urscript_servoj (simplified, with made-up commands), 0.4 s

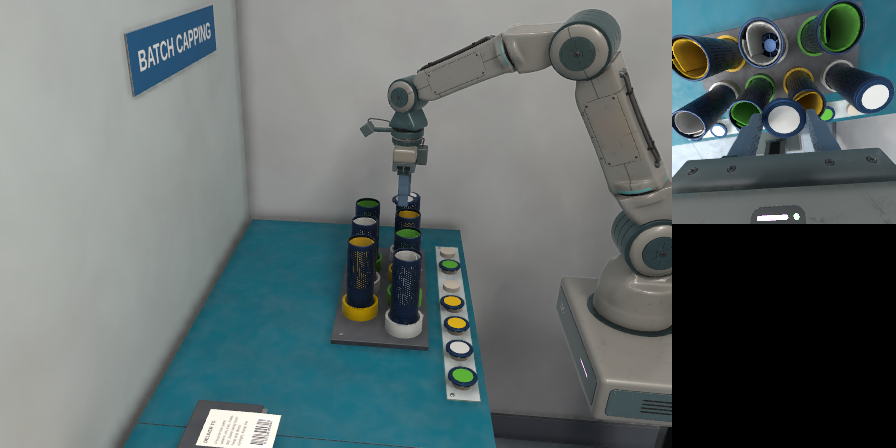R joints -1 22 -27 98 11 63 -26, 518 -170 246, -1 1 -100, -6 -100 -1, 53. Torso joints 489. Base. Camera 500 1059 756, 12 -89 -43, -99 -14 0
servoj([-0.0124, 0.3833, -0.4741, 1.7161, 0.1961, 1.1016, -0.4612])
rq_move(132)
set_torso([0.489])
set_base([0.000, 0.000, 0.0000])

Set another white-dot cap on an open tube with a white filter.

servoj([-0.0270, 0.5698, -0.4718, 1.4590, 0.2748, 1.1853, -0.4242])
rq_move(146)
set_torso([0.488])
set_base([0.000, 0.000, 0.0005])
